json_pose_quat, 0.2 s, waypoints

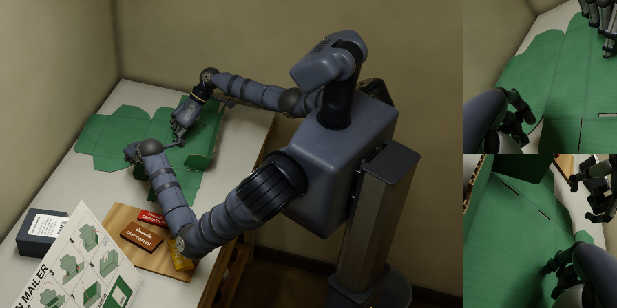R 662 -137 15, 28 5 -96, -16 99 0, 54, tips 9 0 125, 12 96 125, 6 44 73, -10 41 64, -22 39 58. L 631 80 40, 11 -4 -99, -91 40 -12, 33, tips 15 -14 109, 15 -80 109, 6 -44 75, -10 -40 66, -21 -39 60. Base. Camera -499 1075 1486, 45 -58 -68, -76 -64 4
{"right": {"position": [0.662, -0.137, 0.015], "rotation": [0.142, -0.078, 0.987, 0.013], "gripper": 0.054, "thumb": [0.009, 0.000, 0.125], "index": [0.012, 0.096, 0.125], "middle": [0.006, 0.044, 0.073], "ring": [-0.010, 0.041, 0.064], "little": [-0.022, 0.039, 0.058]}, "left": {"position": [0.631, 0.080, 0.040], "rotation": [0.034, -0.548, 0.835, -0.048], "gripper": 0.033, "thumb": [0.015, -0.014, 0.109], "index": [0.015, -0.080, 0.109], "middle": [0.006, -0.044, 0.075], "ring": [-0.010, -0.040, 0.066], "little": [-0.021, -0.039, 0.060]}, "base": [0.000, 0.000, 0.000]}

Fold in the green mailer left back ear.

{"right": {"position": [0.660, -0.140, -0.001], "rotation": [0.131, -0.079, 0.988, 0.011], "gripper": 0.059, "thumb": [0.015, -0.003, 0.125], "index": [0.015, 0.097, 0.125], "little": [-0.021, 0.040, 0.057]}, "left": {"position": [0.643, 0.089, 0.017], "rotation": [0.035, -0.548, 0.834, -0.053], "middle": [0.006, -0.044, 0.074], "ring": [-0.011, -0.040, 0.066]}}
